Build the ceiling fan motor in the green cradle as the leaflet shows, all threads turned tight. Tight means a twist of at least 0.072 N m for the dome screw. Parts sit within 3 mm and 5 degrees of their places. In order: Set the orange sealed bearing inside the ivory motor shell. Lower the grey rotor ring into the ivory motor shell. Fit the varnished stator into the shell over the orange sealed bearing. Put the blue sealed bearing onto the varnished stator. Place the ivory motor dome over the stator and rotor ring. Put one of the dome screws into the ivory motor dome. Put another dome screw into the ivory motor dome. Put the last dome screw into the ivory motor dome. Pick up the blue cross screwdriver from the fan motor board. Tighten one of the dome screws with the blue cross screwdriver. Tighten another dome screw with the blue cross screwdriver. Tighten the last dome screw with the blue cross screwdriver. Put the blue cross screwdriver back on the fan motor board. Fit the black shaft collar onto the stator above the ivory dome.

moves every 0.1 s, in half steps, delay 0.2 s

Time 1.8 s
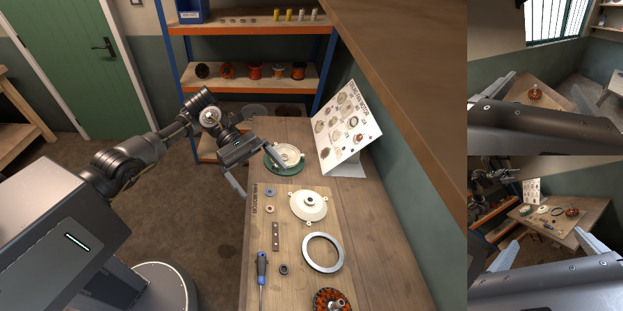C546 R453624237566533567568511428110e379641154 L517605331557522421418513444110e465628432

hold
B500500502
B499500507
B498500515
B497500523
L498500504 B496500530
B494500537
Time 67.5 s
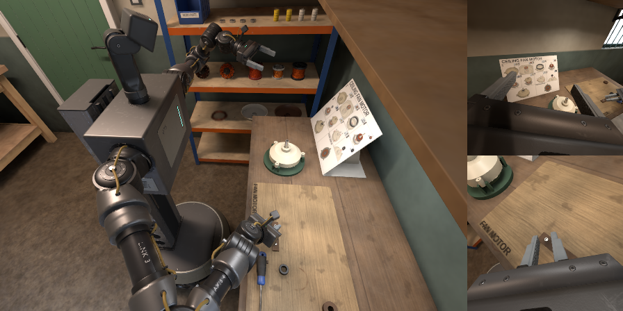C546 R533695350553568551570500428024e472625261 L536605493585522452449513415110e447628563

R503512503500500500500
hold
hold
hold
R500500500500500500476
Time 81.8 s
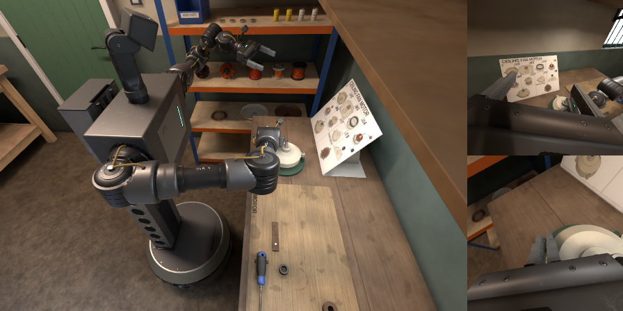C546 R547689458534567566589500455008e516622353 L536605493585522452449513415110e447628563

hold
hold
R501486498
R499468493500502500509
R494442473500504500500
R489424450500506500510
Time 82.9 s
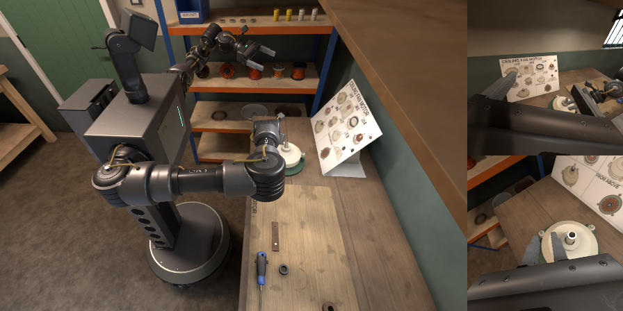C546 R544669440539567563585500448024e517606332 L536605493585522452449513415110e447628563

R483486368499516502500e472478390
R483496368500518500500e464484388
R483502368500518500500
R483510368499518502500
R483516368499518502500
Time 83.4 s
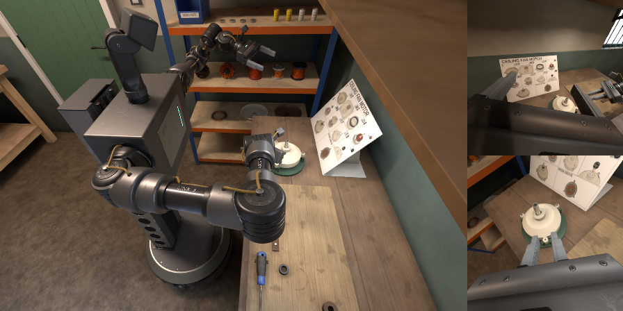C546 R540665406548567557576499436024e509601303 L536605493585522452449513415110e447628563

R483522368500518500500
R485528369500518500500e426526394
R484534371499518502500
R483540375499518502500
R484548377500516500500
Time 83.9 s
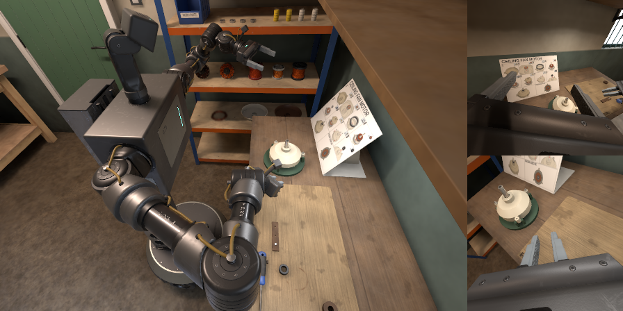C546 R536670372556567548565500424024e490607275 L536605493585522452449513415110e447628563

R486552383500514500500
R488556392500514500500e399544436
R489560406500512500500e410536450
R489554430500508500500
R493544451
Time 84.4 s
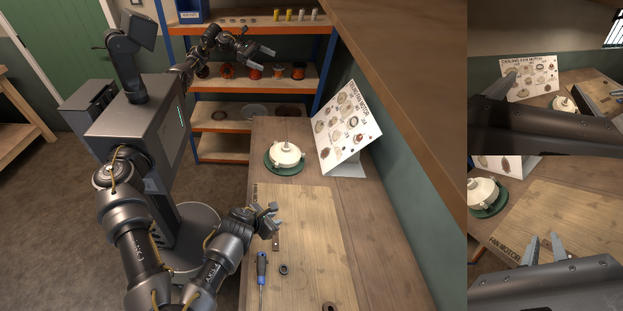C546 R532683342562567540554500416024e464619256 L535605493585522452449513415110e447628563

R496532470500504500500
R497524481
R500516491
R500510496
hold
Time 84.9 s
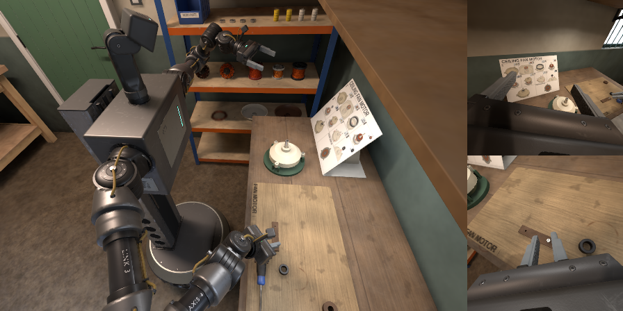C546 R530692332563568538551500414024e457624253 L536605493585522452449513415110e447628563

hold
hold
R506506502
R509514504
R510520507
R510520507
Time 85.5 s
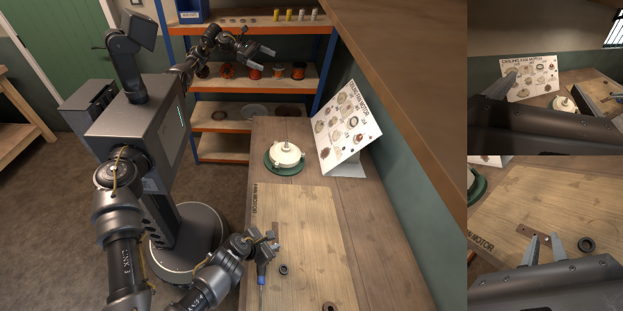C546 R531694332563568538551500414024e458625253 L535605493585522452449513415110e447628563

R507516503
R504510502
R502504501
hold
R500500500
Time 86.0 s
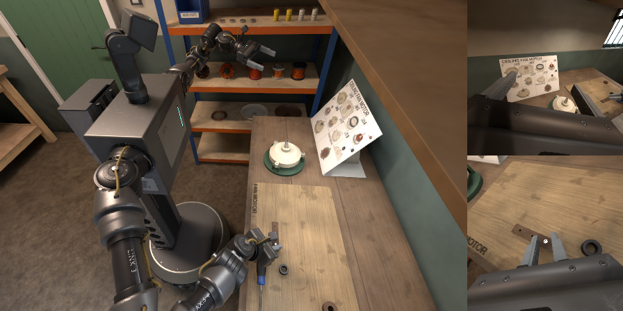C546 R533698333563568538551500414024e460627255 L536605493585522452449513415110e447628563

R500500500500500500476
hold
hold
hold
hold
hold
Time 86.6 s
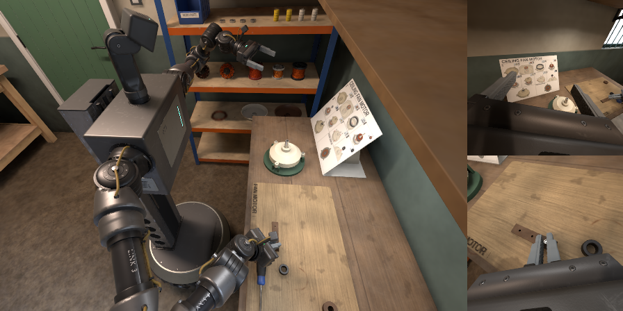C546 R533698333563568538551500414008e460627255 L536605493585522452449513415110e447628563

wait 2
R499490502
R499478506
R503462528
R507452555
R511454579e578476536
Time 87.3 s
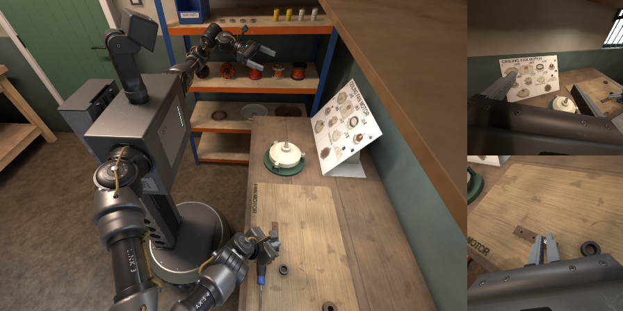C546 R533694335563567538551500414008e462625255 L535605493585522452449513415110e447628563

R512462597500498500500e598474556
R514468609e611474575
R514474609498498499500e614468589
R514476609
R515478611500498500500
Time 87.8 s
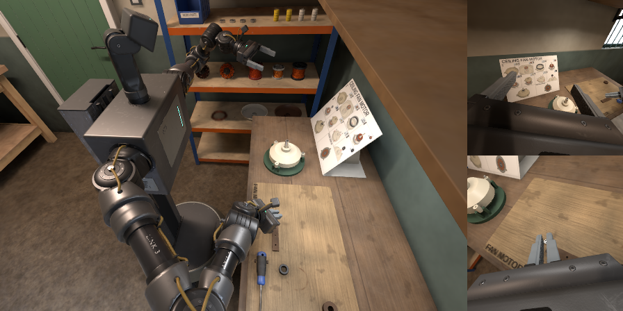C546 R537684360563567538552500415008e486619271 L536605493585522452449513415110e447628563

R515482611500498500500
R513484610500498500500e581464625
R513486610500498500500e569464628
R515490611500498500500e555468629
R515494611500498500500e542482623
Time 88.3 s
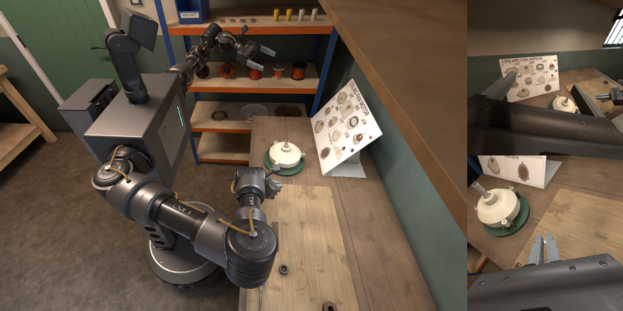C546 R540680389562567540554500416008e509610302 L536605493585522452449513415110e447628563

R513498610500498500500e531492618
R512504603500498500500
R511510594
R507520569
R504526541
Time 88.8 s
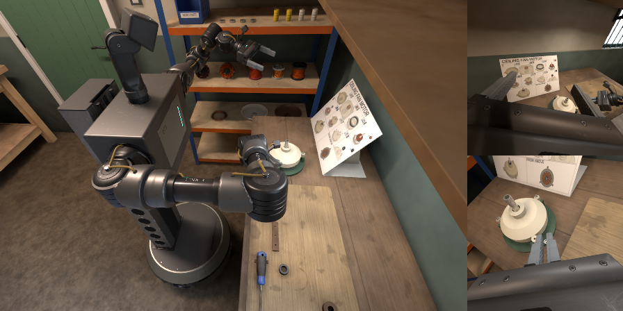C546 R544680416562568540555500416008e517609331 L536605493585522452449513415110e447628563

R502522516
R500514504
hold
hold
hold
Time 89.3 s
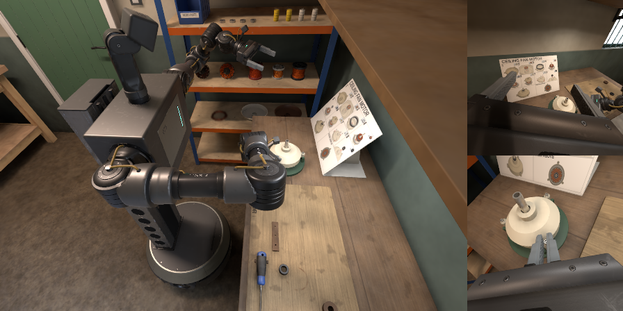C546 R545685422562567540555500416008e517613336 L536605493585522452449513415110e447628563

R501502498
R501506498
R499510497
R498510499
R500510500
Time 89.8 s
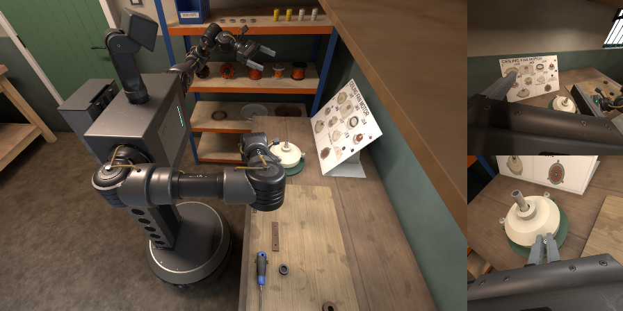C546 R545686422562567540555500416008e517614336 L536605493585522452449513415110e447628563

R500508500
R500510500
R500510500
R500508500
hold
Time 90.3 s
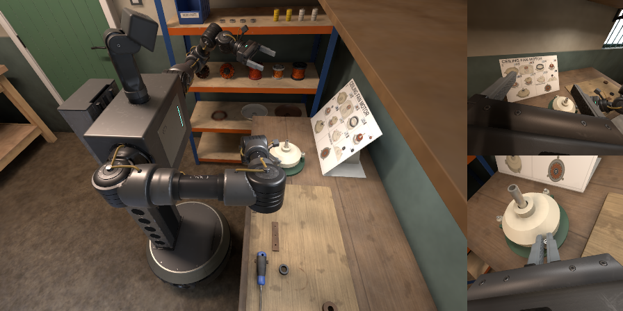C546 R545689422562567541555500416008e517616336 L536605493585522452449513415110e447628563

hold
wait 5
R500500500500500500510
R500500500500500500505
hold
hold
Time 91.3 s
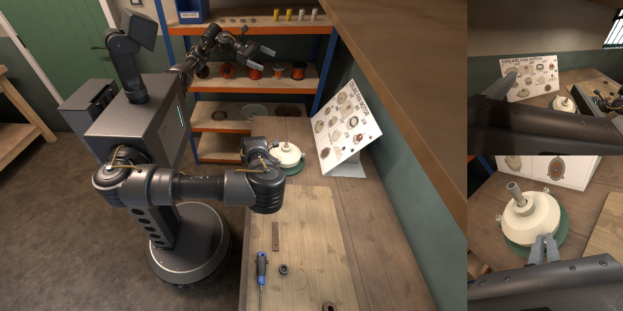C546 R545689422562567540555500416018e517617336 L536605493585522452449513415110e447628563

hold
hold
R497490492
R495478482500498500524
R489468456500494500500
R481466424500490500533
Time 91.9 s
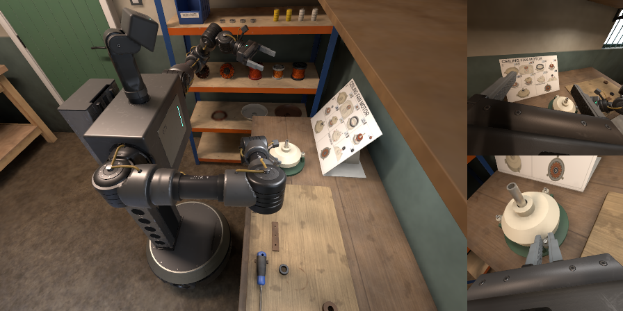C546 R544687421561567541555500417017e517615334 L536605493585522452449513415110e447628563

R476474400500484500500
R473484386503480499500
R472492379503476499500
R472496379502474501500e412522331
R471500381502472501500e399518341
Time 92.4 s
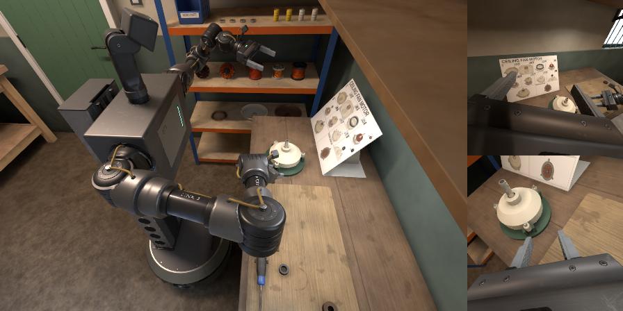C546 R538681396555567550567500426050e508614300 L536605493585522452449513415110e447628563

R471504381503472499500e386518357
R471506381503470499500e381512378
R471506381501468498500e382502396
R471508381501468498500e386496416
R470510378502470501500
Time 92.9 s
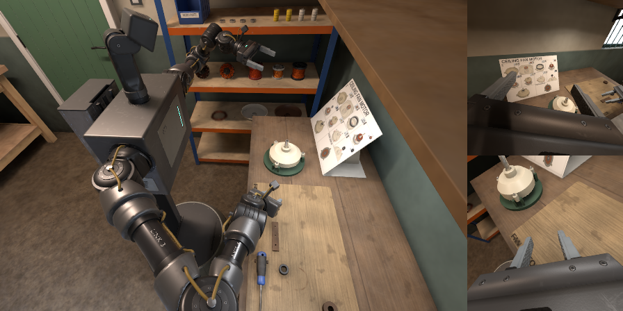C546 R531682364541566563584500445050e479617265 L536605493585522452449513415110e446628563

R470512378502470501500
R472512379502470501500
R472514379500472500500
R473514377500474500500
R474516384500476500500e466486487
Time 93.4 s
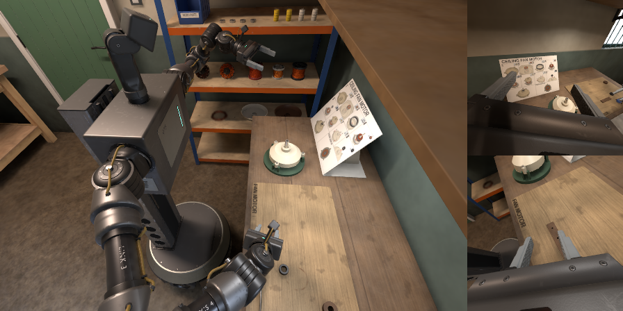C546 R523685333523565573595500469050e455616252 L536605493585522452449513415110e446628563

R474516389500478500500
R480514402500484500500
R483514418499488502500
R488512442499492502500
R493508460499494502500
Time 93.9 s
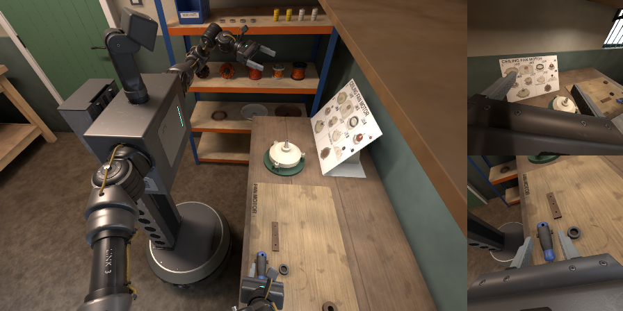C546 R517688306512564576599499486050e448614250 L536605493585522452449513415110e446628563

R497506477
R498502488
R500502496
hold
hold
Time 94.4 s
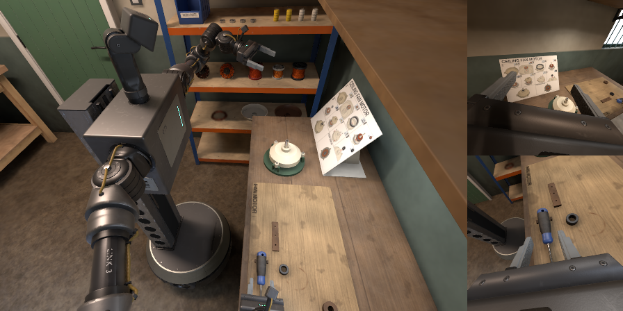C546 R516689300509564576599500488050e449614250 L536605493585522452449513415110e446628563

R500500500
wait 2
R502514510500498500500
R502530520
R504540526500498500500
R502542525500498500500
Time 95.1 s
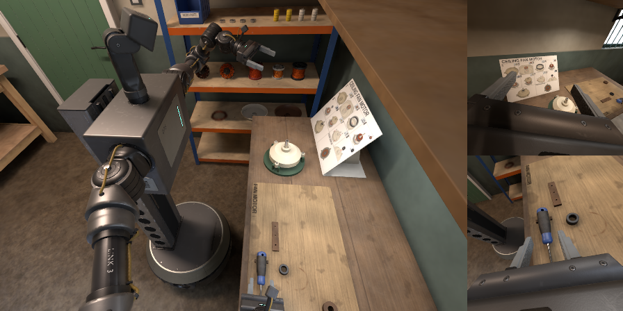C546 R516692302508564576599500489050e451615250 L535605493585522452449513415110e446628563

R502534516
R500524509
hold
hold
R500500500
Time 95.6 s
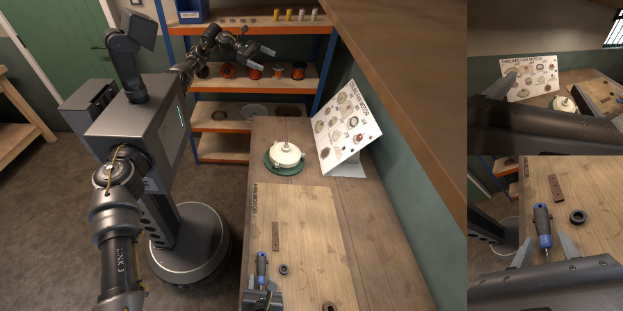C546 R516700306507564576600500490050e454619252 L536605493585522452449513415110e446628563

R500500500500500500460
R500500500500500500460
R500500500500500500460
R500500500500500500467
hold
hold
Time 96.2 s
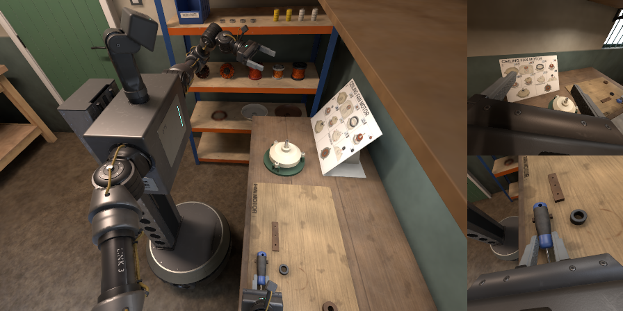C546 R516700306508564576600500490027e454619252 L536605493585522452449513415110e446628563

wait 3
L501500498497500501500
L503502497495500502500
L506506496491502505500
L507508494489502506500e508514497
L509508493483502508500e513520495
L511508490481504509500e516524494
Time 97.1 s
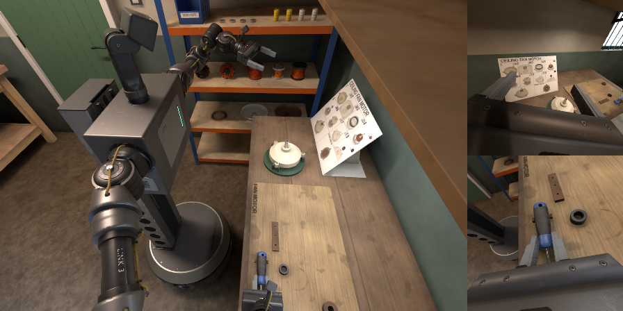C546 R516700306508564576600500490027e454619252 L536606493584521450448508415110e447630563

L515512485477506512500e518524493
L518514479475506513500e521528492
L519514476471508516500e524528489
L522514470470510518500e532528486
L523514462468512519500e535530485
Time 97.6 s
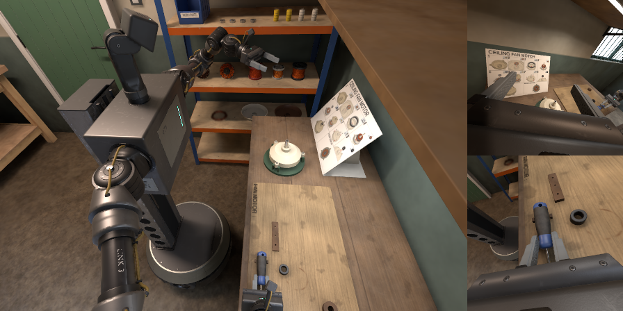C546 R516700306508564576600500490027e454619252 L540609489580519443445486418110e452636561

L525514457468512519500e538530484
L527512448467514521500e546528479
L526512441468516523500e552522477
L525510432469518526500e557520475
L526510424469520526500e561516470
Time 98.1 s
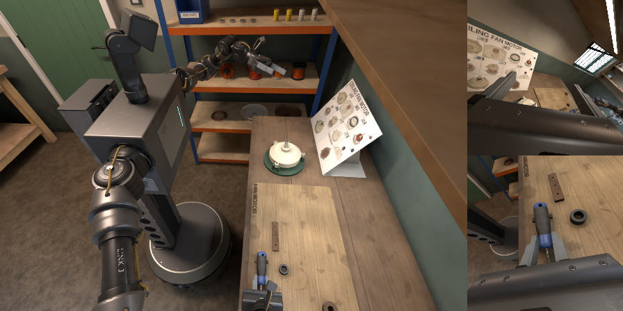C546 R516700306508564576600500490027e454619252 L547612477569514429442454433110e463642556

L525508417474520526500e564510469
L521510411477522527500e567502466
L516510402480524531500e573496462
L511512396484526532500e575488458
L503514392489528530500e576478455
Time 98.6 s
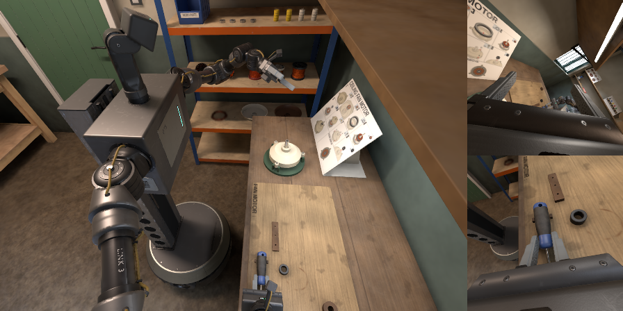C546 R516700306508564576600500490027e454619252 L553615456552510415447426458110e481644547

L495516391495530531500e575470452
L489520390502530531500e577462448
L485522393508528532500e573452447
L480526400513524530500e569442447
L478528410518522530500e563436447
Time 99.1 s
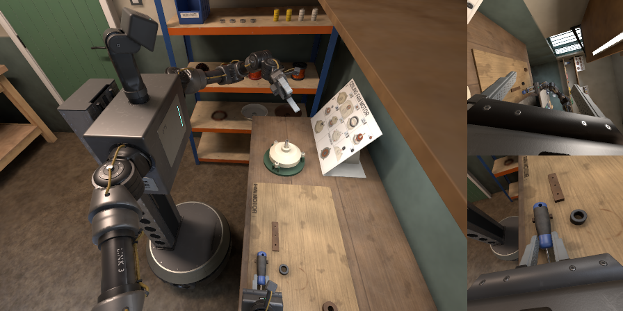C546 R516700306508564576600500490027e454619252 L553619428525517405462411474110e501636534

L479530423521520527500e555430448
L481530433525516524500e549426447
L485532445526512520500e539426451
L488532458527508518500e531426454
L493530471529504515500e525428458
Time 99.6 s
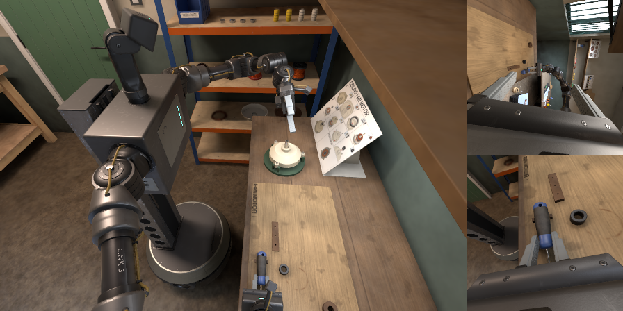C546 R516700306508564576600500490027e454619252 L548627406501537407479409464110e515618521

L497528481528502512500e519432462
L500526489526500511500e513434466
L504522495523498508500e507438468
L506518501521496507500e504448476
L506514502517496505500e501454477
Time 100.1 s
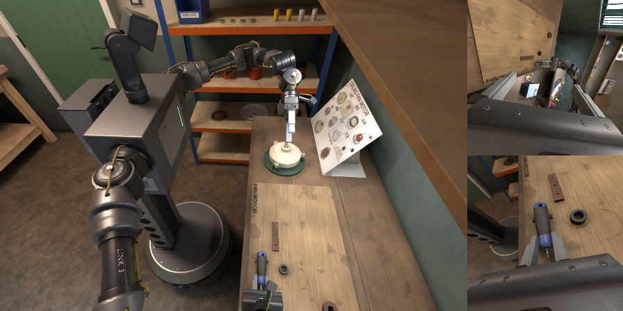C546 R516700306508564577600500490027e454619252 L547634400493557418488418444110e519601511

L507510503514496504500e500460480
L507506505513496501500
L505504504508498501500
L501502503504500500500
L502502501502500501500
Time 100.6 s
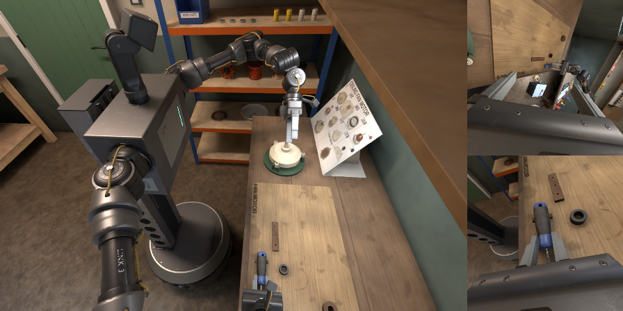C546 R516700306508564576600500490027e454619252 L548637401493567426493426433110e519592507

hold
L500500500
hold
hold
R500490500 L500500500500500500487
R501478503 L500500500500500500460
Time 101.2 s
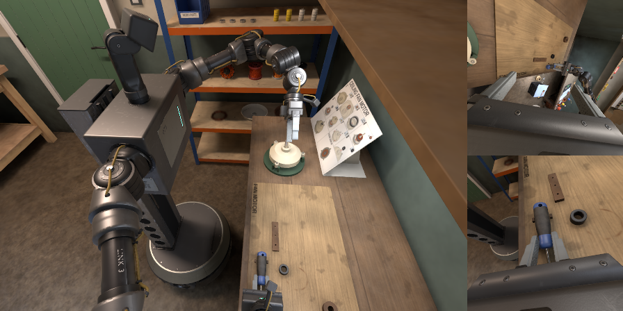C546 R516700306508564576600500490027e454619252 L549637401493568427494427432110e519592506

R505458513503500499500 L500500500500500500460
R510440528504500500500 L499498502500500500460
R520430554512500498500 L499498502500500500462
R528430576516498498500
R534438591522498499500e531498509 L500500500
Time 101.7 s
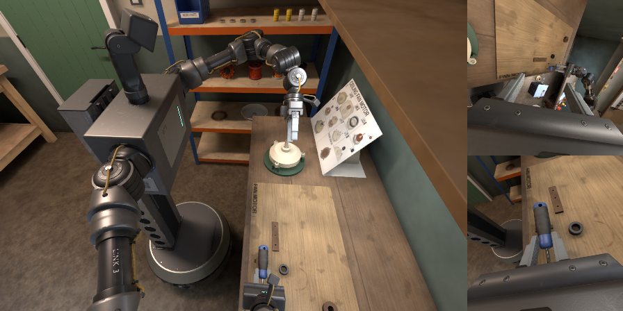C546 R519689311508561579599500490027e453616251 L549637401493568427494427432066e519592506

R539442600525500498500
R540446604529500498500
R540448604530500496500
R540450604532502496500
R541452605532502496500
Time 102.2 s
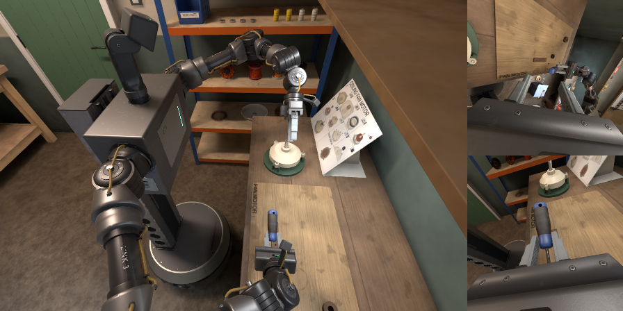C546 R528674337508542590600500491027e462619255 L549637401493568427494427432056e519592506

R540454604532500496500
R541454605532500496500
R541454605530502496500e559542545
R540458603528502497500e557538549
R537462595523502497500
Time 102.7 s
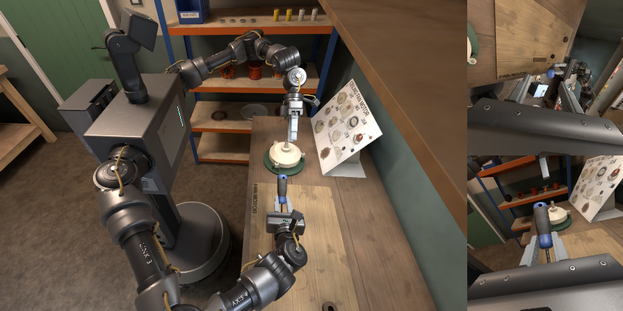C546 R539662364508516598600500491027e476629264 L549637401493568427494427432056e519592506

R533466584519502497500
R527472564514502497500
R518482545509500500500
R510488526504500500500
R505494513
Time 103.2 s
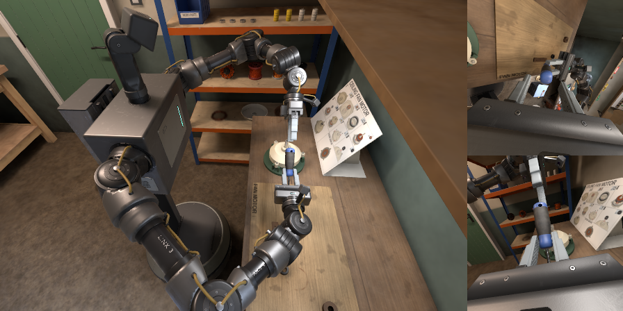C546 R546654383509501600600500491027e487636275 L549637401493568427494427432056e519592506

R502498505
hold
hold
L497514486
L496530468
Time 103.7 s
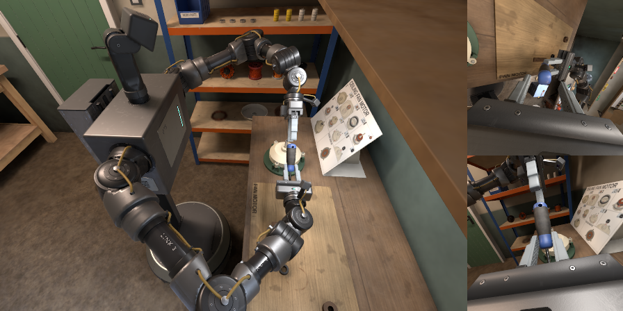C546 R547653385509501600600500491027e488636277 L549637401493568427494427432056e519592506

L496548450
L494554443
L494544454
R500498500 L497526472
L498512488
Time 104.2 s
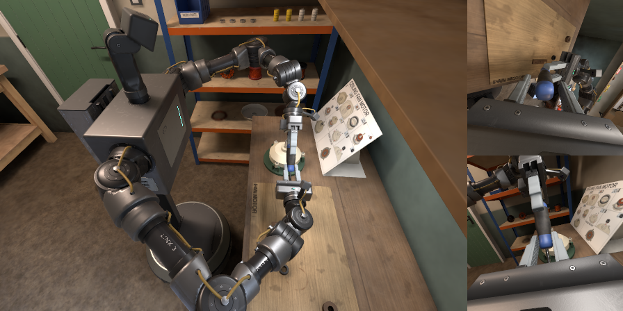C546 R547653385509501600600500491027e488636277 L548648390493568427494427432056e524598498

hold
hold
L498498499500500500460
L498498499500500500460
L499500502500500500460
L499500502500500500460
